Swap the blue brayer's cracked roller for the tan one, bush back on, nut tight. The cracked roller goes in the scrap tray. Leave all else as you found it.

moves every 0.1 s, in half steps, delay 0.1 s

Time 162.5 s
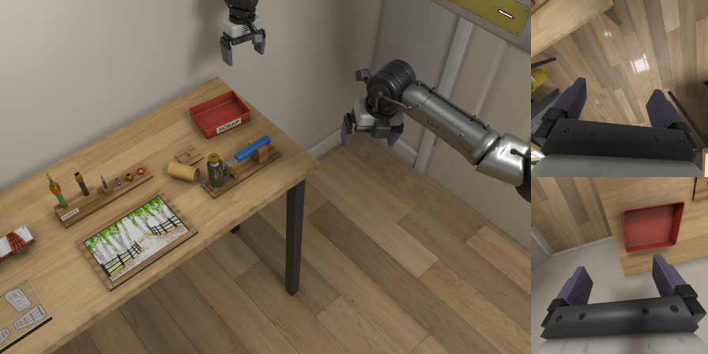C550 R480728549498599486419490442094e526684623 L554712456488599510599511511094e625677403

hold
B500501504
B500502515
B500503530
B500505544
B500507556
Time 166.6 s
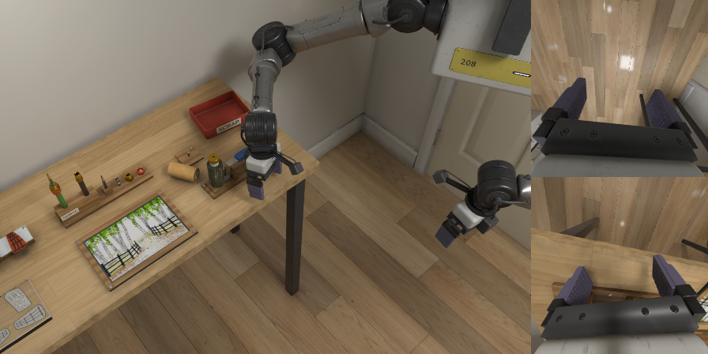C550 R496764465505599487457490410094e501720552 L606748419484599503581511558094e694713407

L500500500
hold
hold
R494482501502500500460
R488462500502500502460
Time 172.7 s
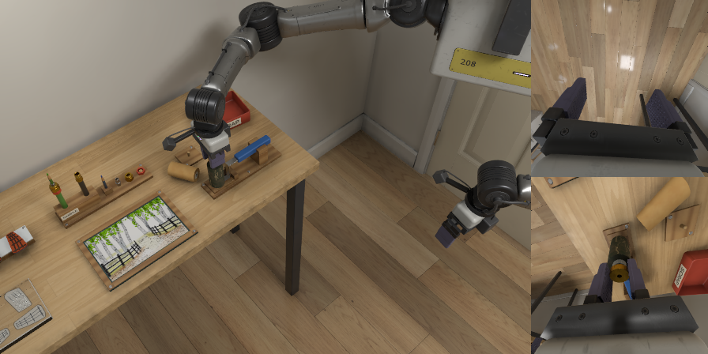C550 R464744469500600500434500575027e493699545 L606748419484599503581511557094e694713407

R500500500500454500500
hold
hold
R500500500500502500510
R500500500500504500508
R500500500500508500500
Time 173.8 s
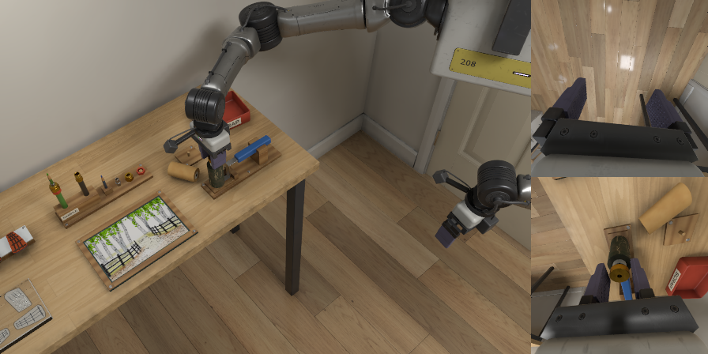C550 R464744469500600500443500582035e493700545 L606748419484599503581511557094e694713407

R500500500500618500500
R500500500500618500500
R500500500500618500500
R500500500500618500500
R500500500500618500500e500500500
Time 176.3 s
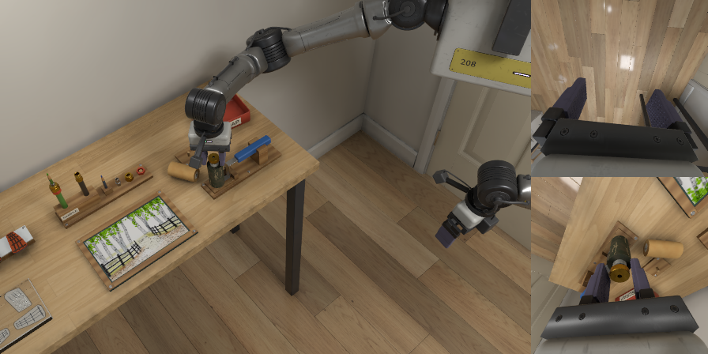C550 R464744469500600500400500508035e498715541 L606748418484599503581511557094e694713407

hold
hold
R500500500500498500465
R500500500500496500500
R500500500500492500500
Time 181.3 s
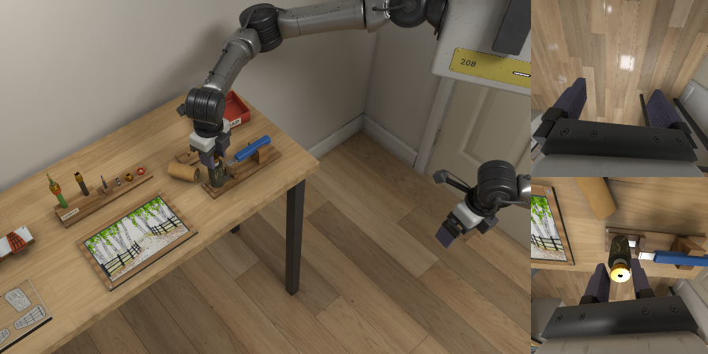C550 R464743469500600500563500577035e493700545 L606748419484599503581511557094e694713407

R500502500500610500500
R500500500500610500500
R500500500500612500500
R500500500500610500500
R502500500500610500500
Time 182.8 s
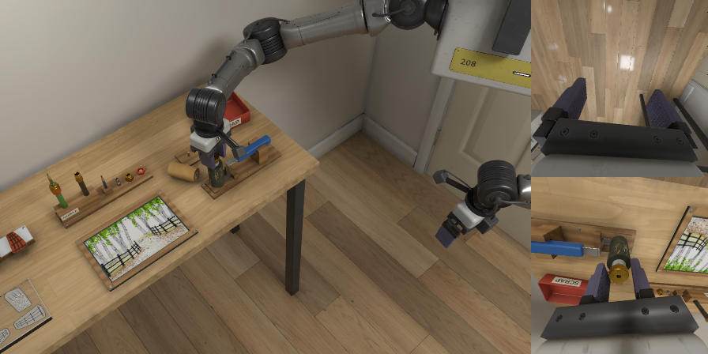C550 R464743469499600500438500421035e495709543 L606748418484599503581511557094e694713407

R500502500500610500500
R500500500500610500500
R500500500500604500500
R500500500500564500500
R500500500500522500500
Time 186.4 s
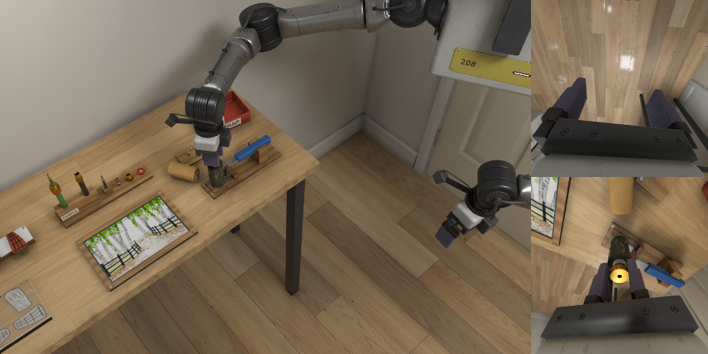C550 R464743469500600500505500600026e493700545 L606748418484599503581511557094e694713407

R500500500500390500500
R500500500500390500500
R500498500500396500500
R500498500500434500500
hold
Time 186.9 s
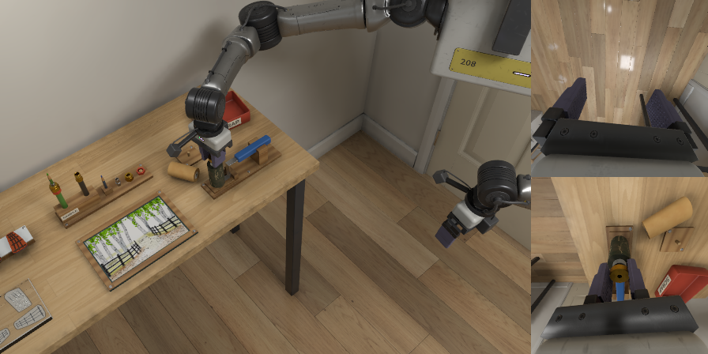C550 R464743469500600500417500556026e493699545 L606748418484599503581511557094e694713407

hold
R500500500500500500500
R500500500500500500510
R500498500500500500509
R500498500500502500500
R500498500500508500500
R500500500500520500500
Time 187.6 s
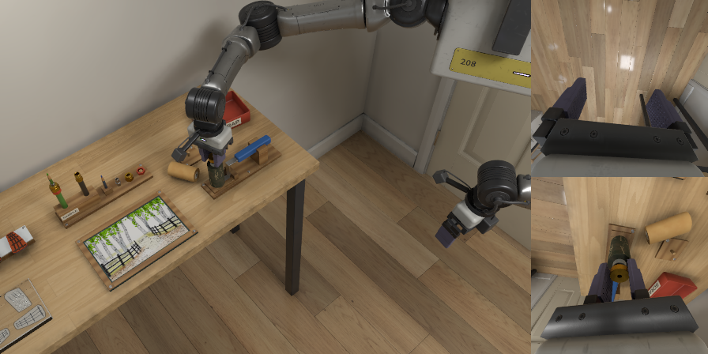C550 R464743469500600500412500548031e493699545 L606748419484599503581511557094e694713407

R500502500500556500500
R500502500500592500500
R500500502500608500500
R500500500500610500500
R500500500500610500500
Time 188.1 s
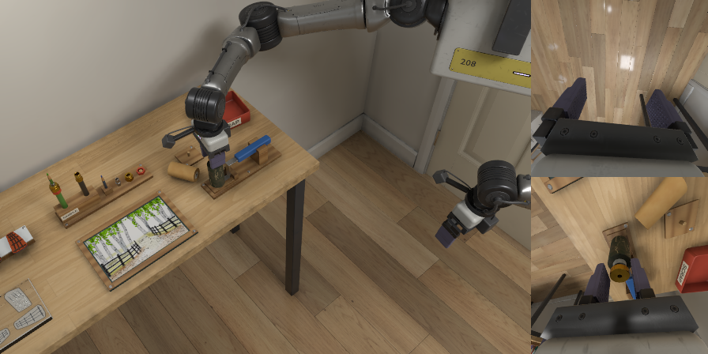C550 R464743469500600500456500590035e493699545 L606748418484599503581511557094e694713407

R500500500500610500500
R500500500500610500500
R500500500500610500500e500500500
R500500500500612500500
R500498500500612500500
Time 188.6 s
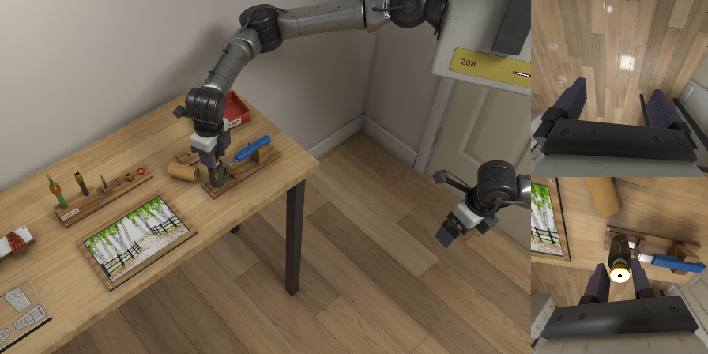C550 R464743469500600500554500584035e493701545 L606748419484599503581511557094e694713407

R500500500500610500500
R500500500500610500500
R500502500500612500500
R500500500500610500500
R502500500500610500500
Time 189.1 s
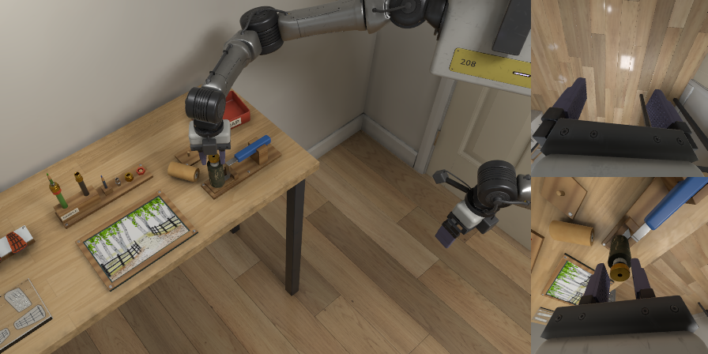C550 R464743469500600500600500495035e493703545 L606748419484599503581511557094e694713407

R500500500498612500500
R500500500498612500500
R500500500500610500500
R500500500500610500500
R500500500500610500500
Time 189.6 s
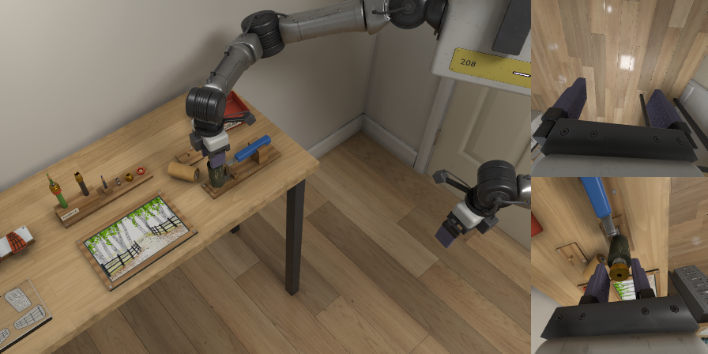C550 R464743469499600500546500411035e494705544 L606748419484599503581511557094e694713407

R500500500500610500500e502506498
R500500500500610500500
R500500500498610500500
R500502500498610500500
R500500500500610500500
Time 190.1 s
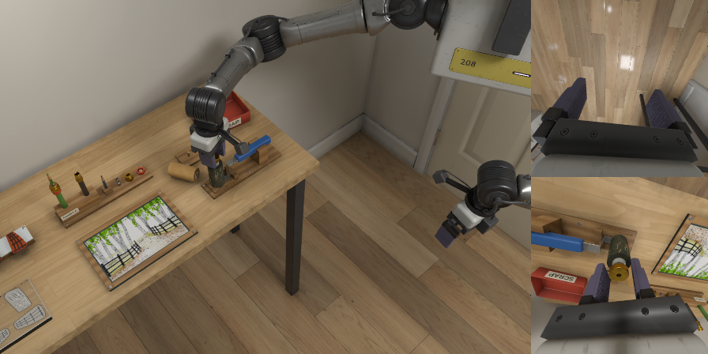C550 R464743469499600500447500415035e495708543 L606748419484599503581511557094e694713407

R500500500500612498500
R500500500500612500500
R500500500500602500500
R500500500500564500500
hold
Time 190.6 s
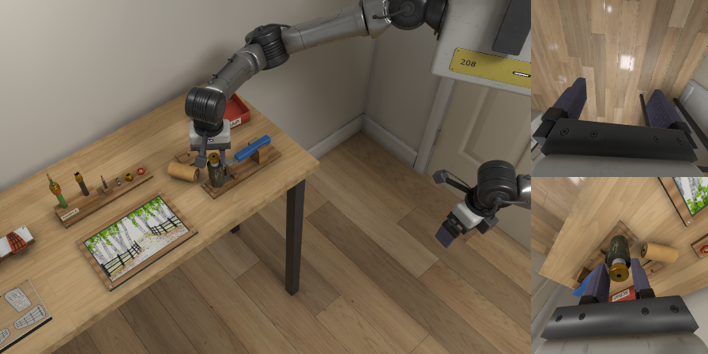C550 R464743469500600500400500501035e497714541 L606748419484599503581511557094e694713407

R500500500500504500500
hold
hold
R500500500500498500465
R500500500500496500500
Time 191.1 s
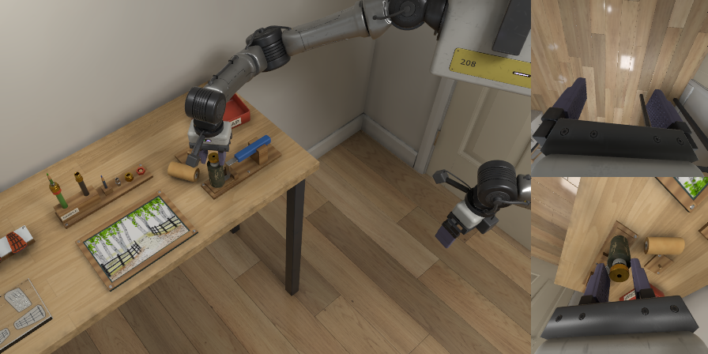C550 R464743469500600500401500511035e497714541 L606748419484599503581511557094e694713407

R500500500500492500500
R500500500500480500500
R500498500500444500500
R500498500500408500500
R500498500500394500500
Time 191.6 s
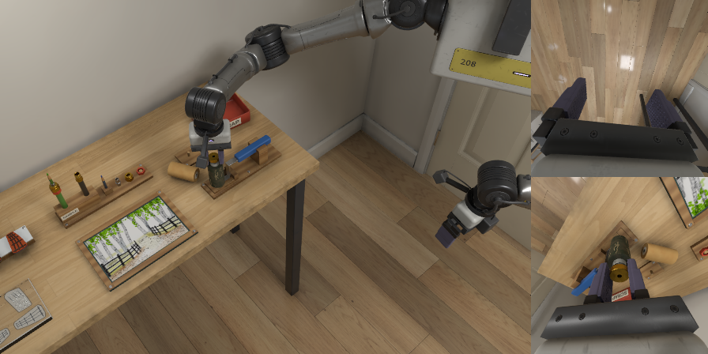C550 R464743469500600500402500480026e497713542 L606748419484599503581511557094e694713407

R500498500500390500500
R500498500500388500500
R500498500500388500500
R500498500500390500500
R498498500500390500500
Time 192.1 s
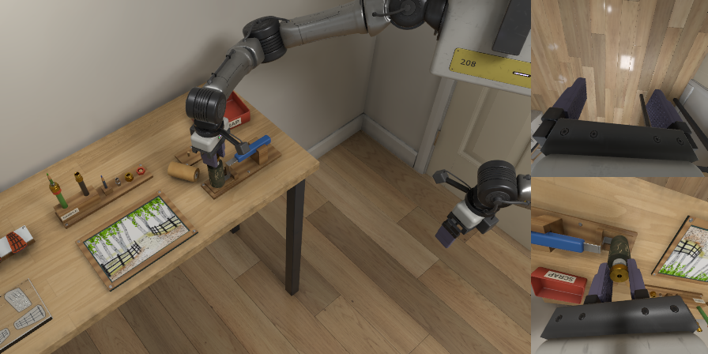C550 R464743469500600500467500406026e495708543 L606748419484599503581511557094e694713407

R498498500500388500500
R500498500500388500500
R500498500500390500500
R500498500500390500500
R500498500500390500500
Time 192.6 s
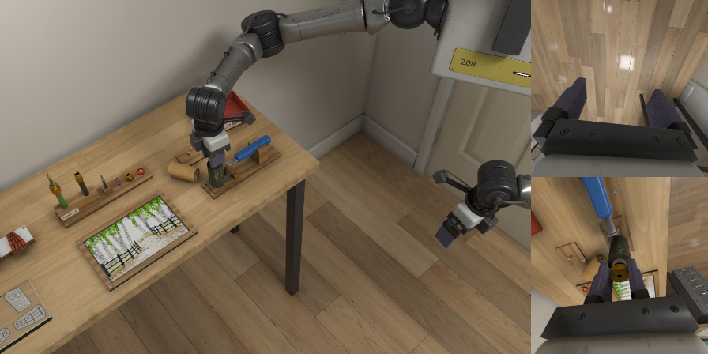C550 R464743469500600500564500423026e494705544 L606748419484599503581511557094e694713407

R500498500500388500500
R500498500500388500500
R500498500500390500500
R500498500500390500500
R500498500500390500500
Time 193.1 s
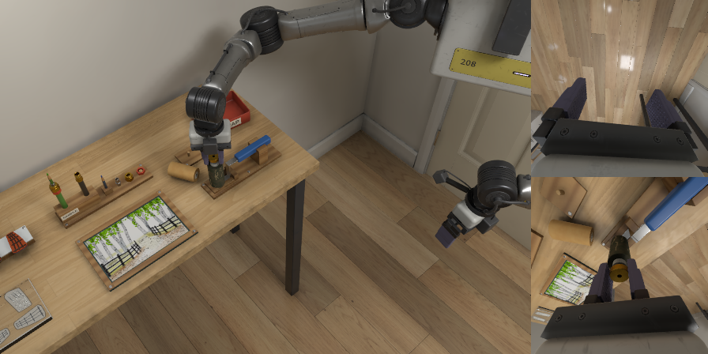C550 R464743469500600500599500517026e493702545 L606748419484599503581511557094e694713407

R500498500500390500500
R500498500500388500500
R500498500500390500500
R500498500500390500500
R500500500500388500500
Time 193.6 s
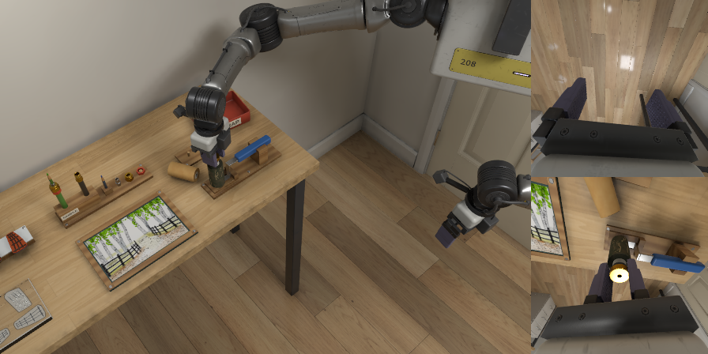C550 R464743469500600500535500594026e493700545 L606748419484599503581511557094e694713407

R500500500500388500500
R500498500500390500500
R500498500500390502500
R500498500500388502500
R500500500500398500500
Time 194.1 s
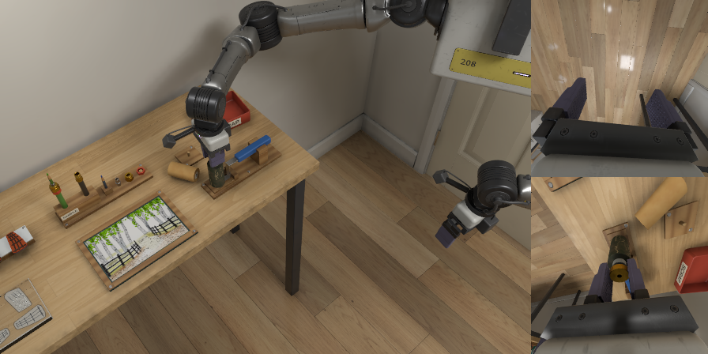C550 R464743469500600500437500577026e493699545 L606748419484599503581511557094e694713407

R500500500500436500500
R500500500500476500500
hold
hold
R500498500500502500510
R500498500500504500509
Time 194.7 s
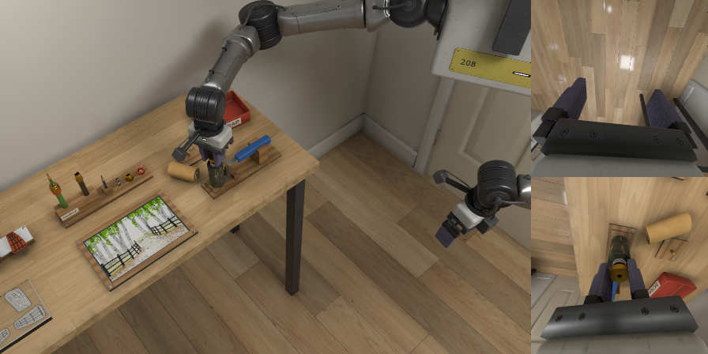C550 R464743469500600500412500547026e493698545 L606748419484599503581511557094e694713407

R500498500500508500500
R500498500500520500500
R500500500500556500500
R500500500500592500500
R500500500500606500500
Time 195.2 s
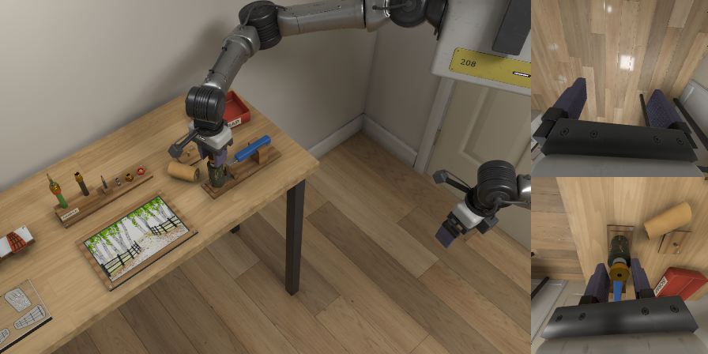C550 R464743469500600500424500565035e493699545 L606748419484599503581511557094e694713407

R500500500500610500500
R500502500500610500500e500500500
R500502500500610500500
R500500500500610500500
R500500500500612500500
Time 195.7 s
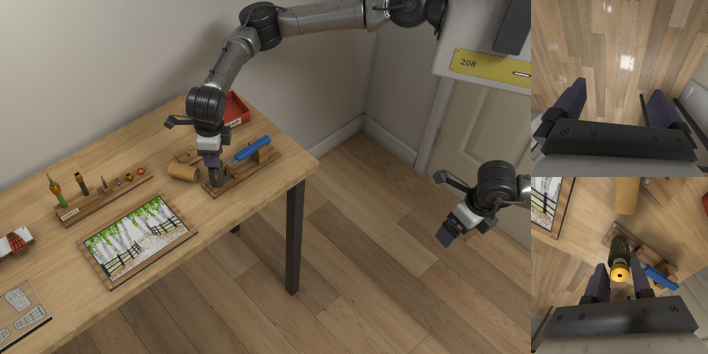C550 R464743469499600500516500599035e493699545 L606748419484599503581511557094e694713407

R500500500500612500500
R500500500500610500500
R500500500500610500500
R500500500500610500500
R500500500500610500500
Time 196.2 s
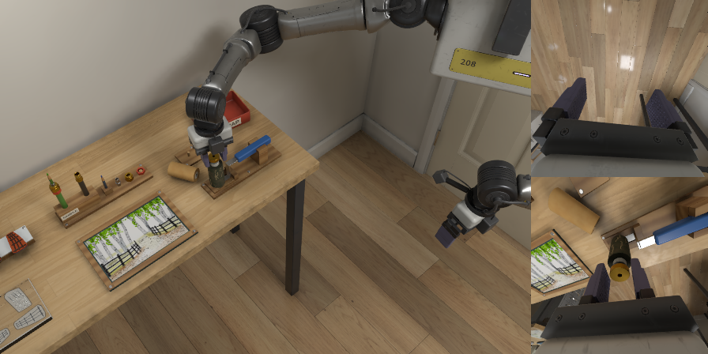C550 R464743469500600500594500535035e493702545 L606748419484599503581511557094e694713407

R500500500498610500500
R500500500498610500500
R500500500500612500500
R500500500500612500500
R500500500500610500500e502506500
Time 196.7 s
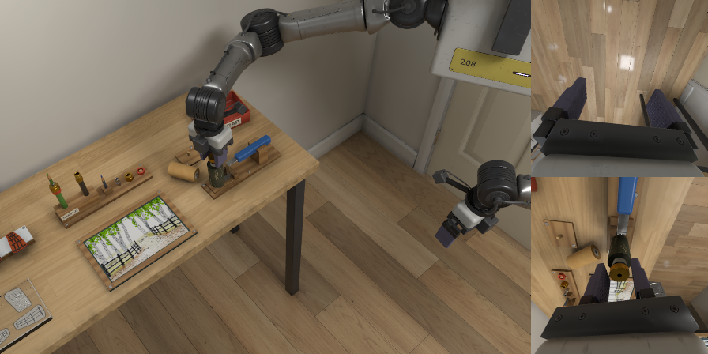C550 R464743469500600500578500437035e494704544 L606748419484599503581511557094e694713407

R500500500500610500500
R500500500500610500500
R500500500500610500500
R500500500500602500500
R500500500498564500500
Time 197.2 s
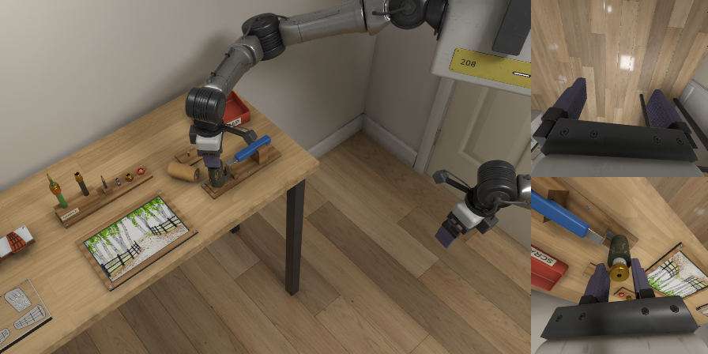C550 R464743469500600501485500401035e495707544 L606748419484599503581511557094e694713407

R500500500498524500500
R500500500500504500500
hold
R500500500500498500465
hold
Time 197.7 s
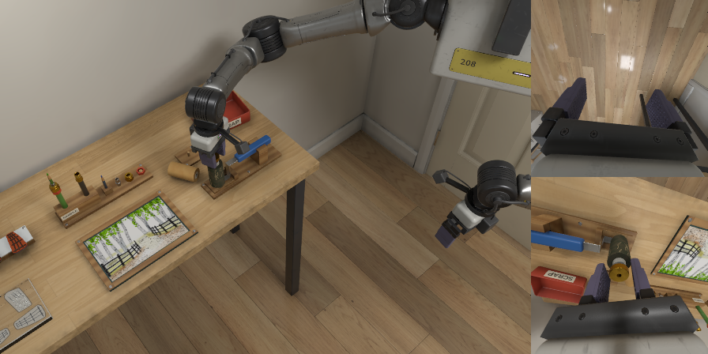C550 R464743469500600500457500409035e495708543 L606748419484599503581511557094e694713407

R500500500500496500500
R502500500500492500500
R502500500500480500500
R500500500500444500500
R500500500500408500500
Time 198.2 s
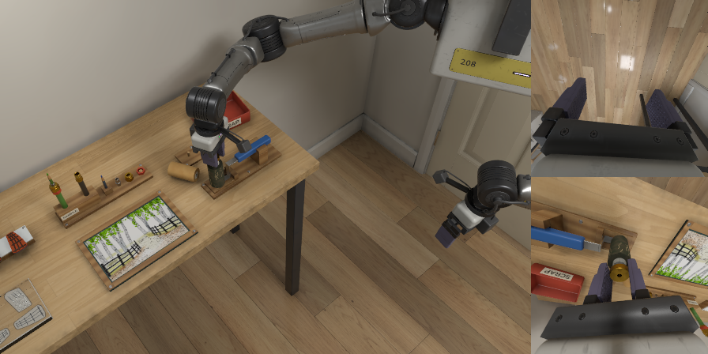C550 R464743469500600500465500406027e495708544 L606748418484599503581511557094e694713407

R500500500500390500500
R500500500502386500500
R500500500500386500500
R500500500500386500500
R500500500500386500500
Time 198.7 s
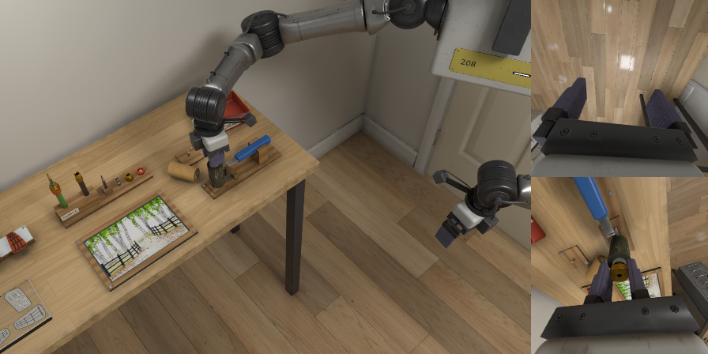C550 R464743469500600500558500419027e494705544 L606748418484599503581511557094e694713407

R500500500500386500500
R500500500500386500500
R500500500500388500500
R500500500500388500500
R500500500500386500500
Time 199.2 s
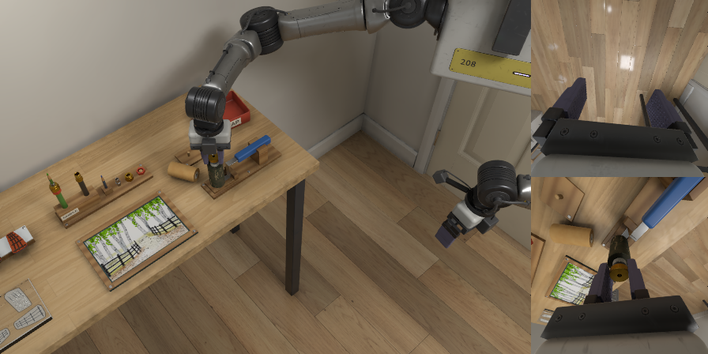C550 R464743469500600500599500511027e493702545 L606748419484599503581511557094e694713407

R500500500500386500500
R500500500500386500500
R500500500500386500500
R500500500500386500500
R500500500500388500500
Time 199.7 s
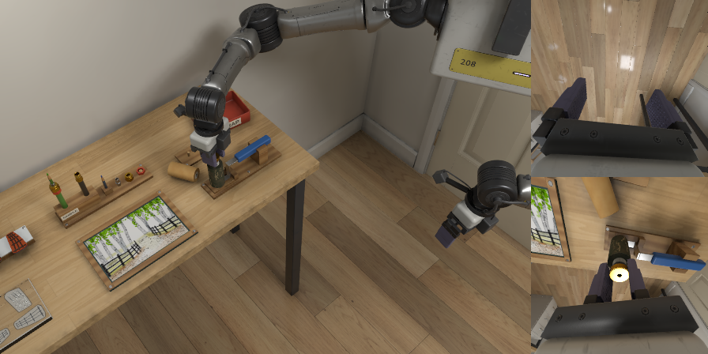C550 R464743469500600500538500593027e493700545 L606748419484599503581511557094e694713407

R500500500500388500500
R500500500500386500500
R500500500500394500500
R502498500500434500500
R502496500500476500500
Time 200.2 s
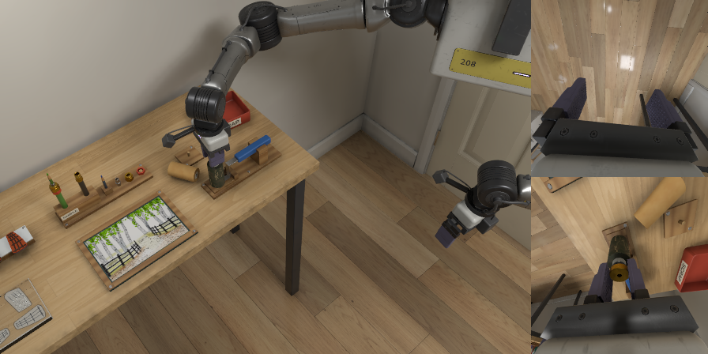C550 R464743469500600500439500579027e493699545 L606748419484599503581511557094e694713407

R500494500
R500494500
hold
hold
hold
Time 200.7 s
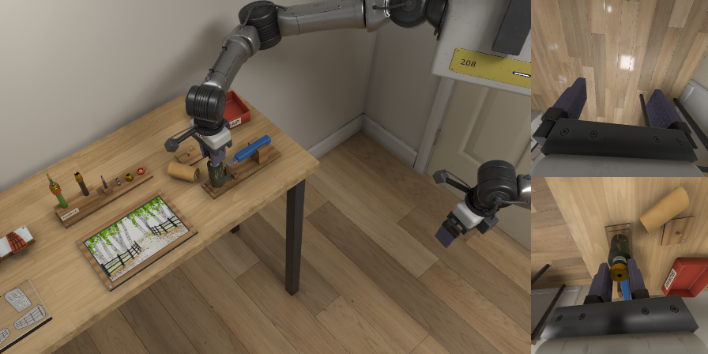C550 R464742469500600500431500572027e493698545 L606748419484599503581511557094e694713407

R500482500
R497468496
R488472484
R479488469
R471514452
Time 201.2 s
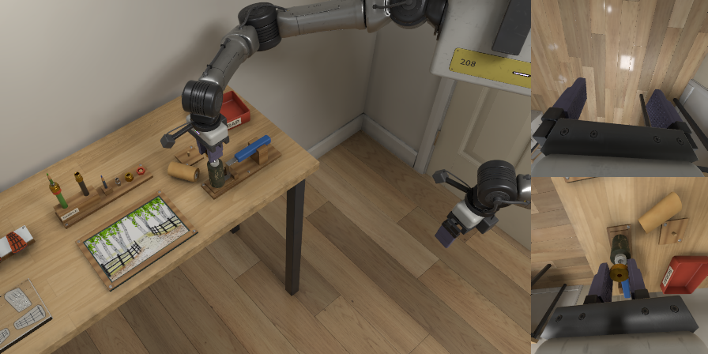C550 R462737466500600500431500573027e492698543 L606748419484599503581511557094e694713407

R463540441
R463566443
R469584452
R479594467
R487596478
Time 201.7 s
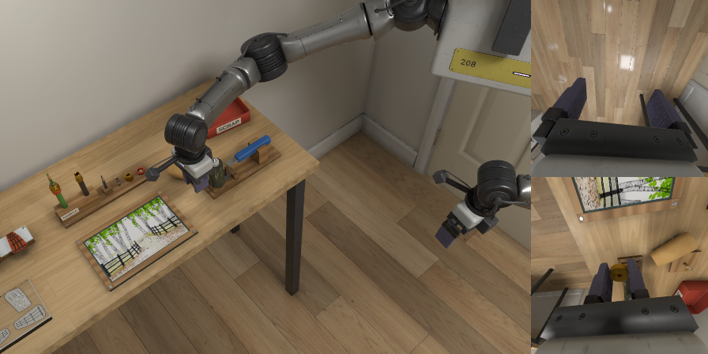C550 R453754452500600501431500573027e496709521 L606748418484599503581511557094e694713407

R492584489
R495564497
R498542500
R498526500
R500512500
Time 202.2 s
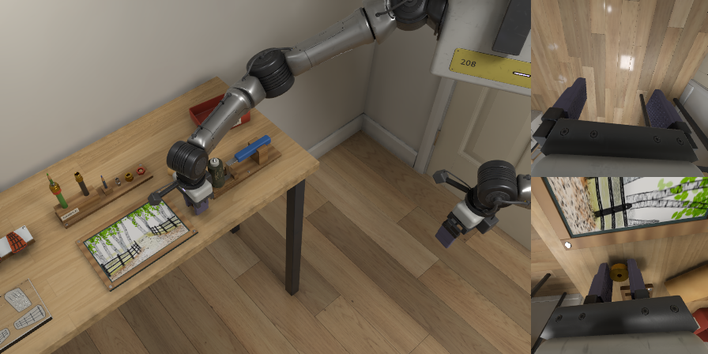C550 R452769451500600500431500573027e499714517 L606748419484599503581511557094e694713407

hold
hold
R500502500500500500514
hold
hold
R500500500
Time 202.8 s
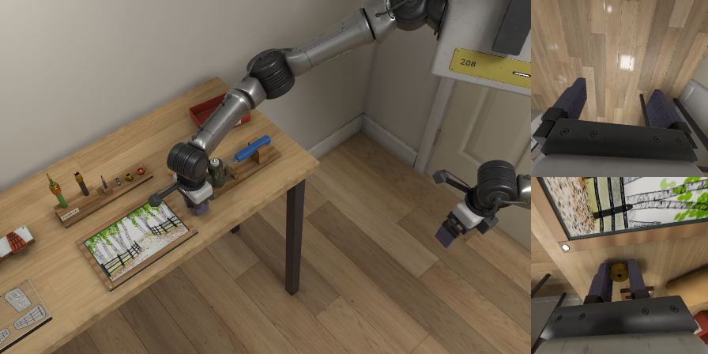C550 R452770451500600500431500573031e499715516 L606748419484599503581511557094e694713407

R500496500
R500480500498500500500
R498458500493498505500
R498436500482496515500
R499420506471494522500
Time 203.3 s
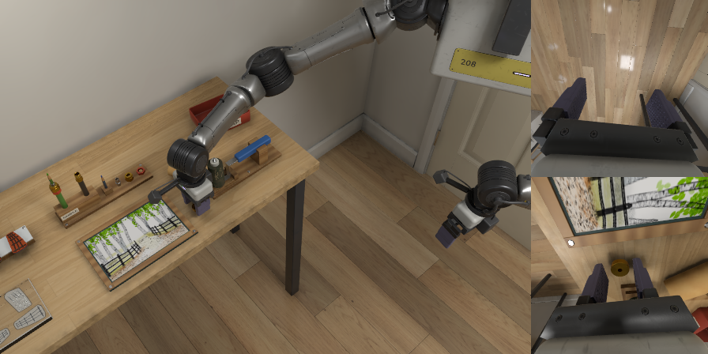C550 R452766450498600498431500572041e498714519 L606748418484599503581511557094e694713407

R504414514460492532500e474452617
R509414521455490537500
R519420532455490539500
R524428541457492538500
R531444546461492536500
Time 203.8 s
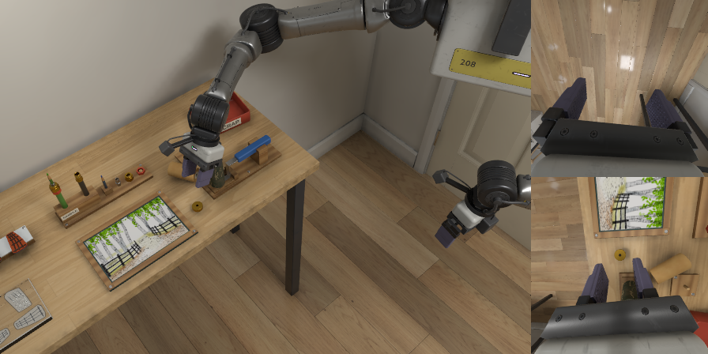C550 R454744455470588463425502566041e493699549 L606748419484599503581511557094e694713407

R533460546466492529500
R530488538477492520500
R522510527486496512500
R512528514493498505500
R503536506
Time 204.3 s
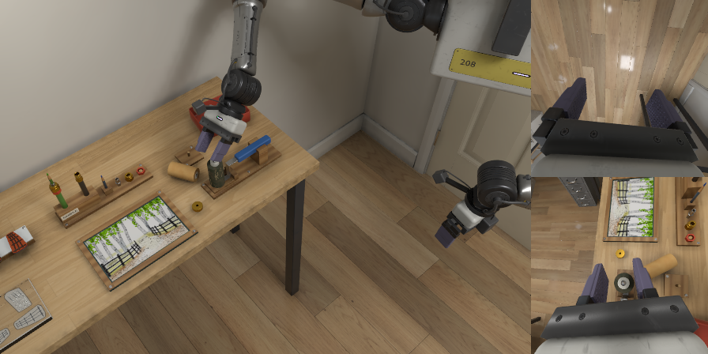C550 R461736465453566441421500562041e495668564 L606748419484599503581511557094e694713407

R498532500
R498522500
R500512500
hold
R498500500
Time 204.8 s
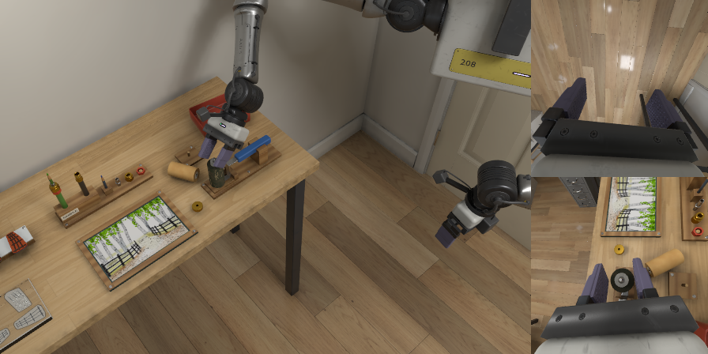C550 R462743466454565440421500561041e495672564 L606748419484599503581511557094e694713407

hold
hold
hold
R500500500500500500460
hold
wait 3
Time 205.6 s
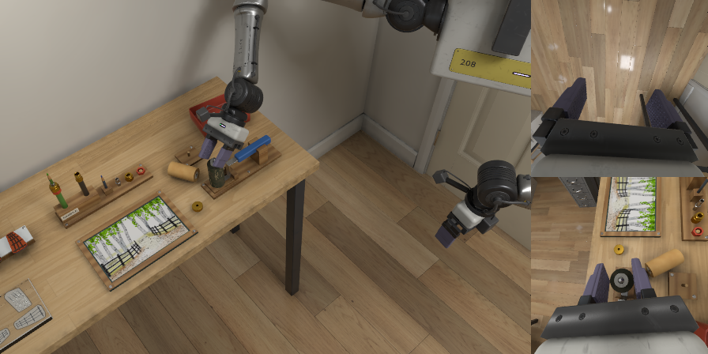C550 R462743466454565440421500561033e495673564 L606748419484599503581511557094e694713407

hold
hold
hold
R500488500
R500466500
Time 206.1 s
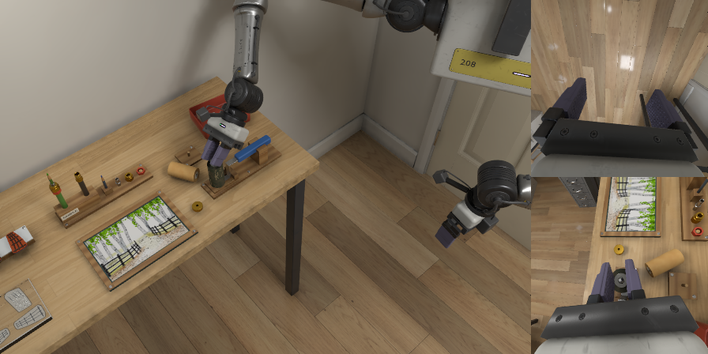C550 R462743466454565440421500561021e495673564 L606748419484599503581511557094e694713407

R501454504
R499458508
R499472524498502500500
R499490549500504500500
R498514571500506500500
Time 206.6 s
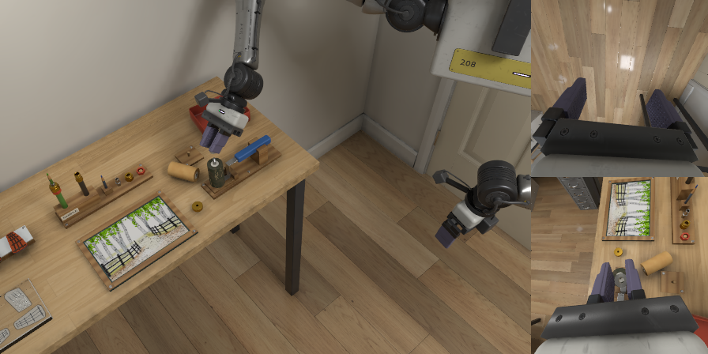C550 R462734470453564440422500562021e496663566 L606748418484599503581511557094e694713407

R498538583500508500500
R498562583500508500500
R498580571500508500500
R499590553500508500500
R501592532502508500500
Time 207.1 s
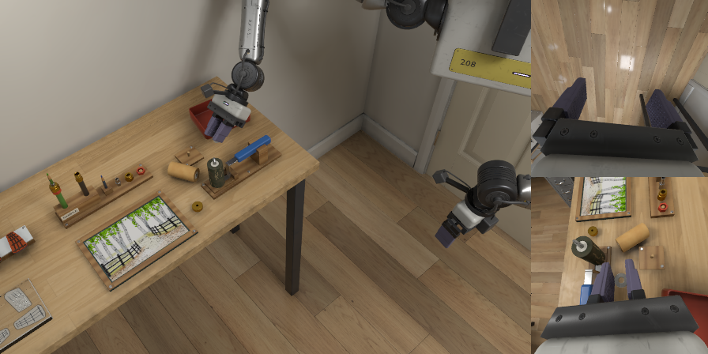C550 R461748490449564443426500567021e500661574 L606748419484599503581511557094e694713407

R499580518502506500500
R499558506500504500500
R500534502
R500514502
hold
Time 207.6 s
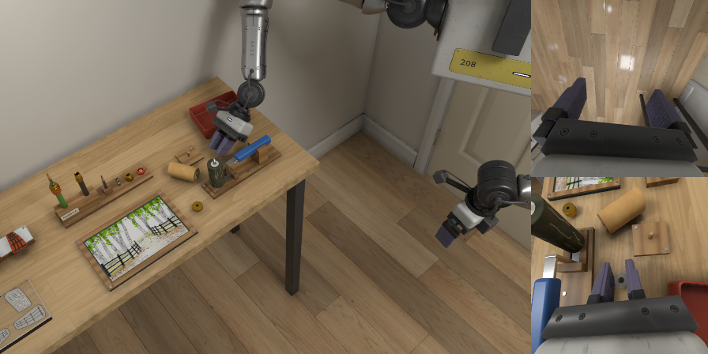C550 R461764494447565445429500570021e497672571 L606748418484599503581511557094e694713407

hold
hold
R500502500
R500504500
R500508500
R500508500
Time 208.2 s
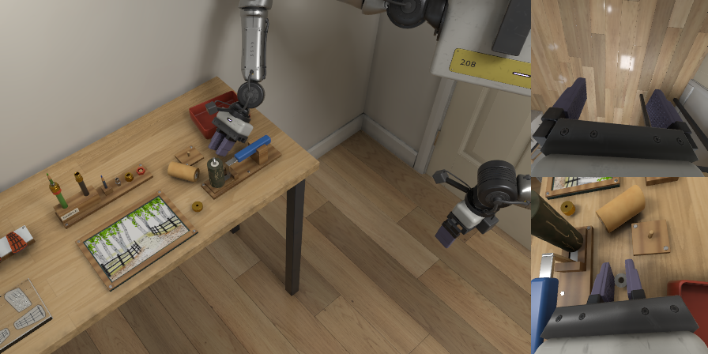C550 R461765494447565445429500570021e497672570 L606748419484599503581511557094e694713407

R500508500
R500508500
R500506500
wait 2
R500502500500500500536
hold
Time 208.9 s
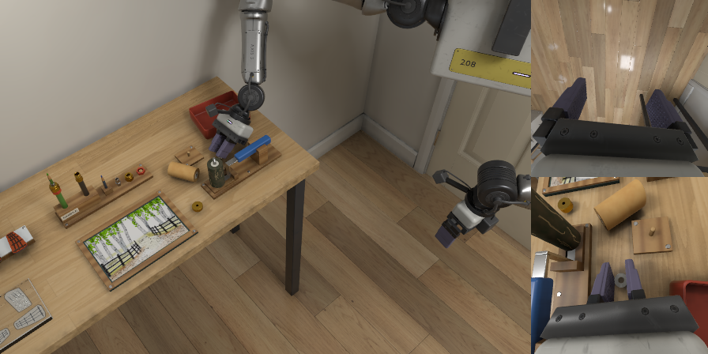C550 R461767494447565445429500570021e497674570 L606748419484599503581511557094e694713407

hold
hold
hold
hold
hold
hold
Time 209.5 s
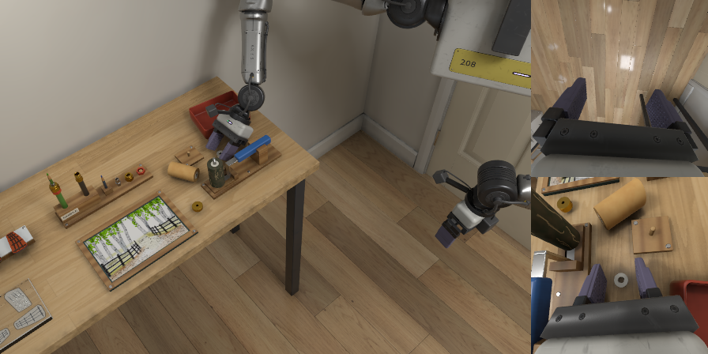C550 R461767494447565446429500570051e496674570 L606748419484599503581511557094e694713407

hold
hold
R500488500500502500500
R500466500500504500500
R498442498500512502500
R497426494499522506500
